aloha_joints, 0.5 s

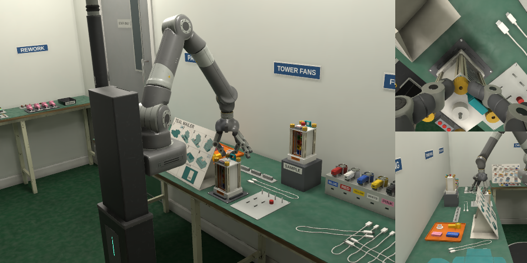R joints -28 30 -23 123 13 36 26, 500 56 196, 0 0 -100, 69 -73 0, 16, tips 0 -21 175, 30 107 171, 0 18 178, -30 98 176. Torso joints 866. Base. Camera -709 -1259 881, 59 75 -31, 78 -63 -4
[-0.481, 0.519, -0.403, 2.143, 0.221, 0.634, 0.446, 0.11, 0.000, -0.021, 0.175, 0.030, 0.107, 0.171, 0.000, 0.018, 0.178, -0.030, 0.098, 0.176, 0.866, 0.000, 0.000, 0.000]

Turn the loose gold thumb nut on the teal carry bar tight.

[-0.374, 0.500, -0.280, 2.143, 0.109, 0.613, 0.092, 0.15, 0.000, -0.024, 0.175, 0.030, 0.107, 0.171, 0.000, 0.022, 0.178, -0.030, 0.099, 0.175, 0.866, 0.000, 0.000, 0.000]
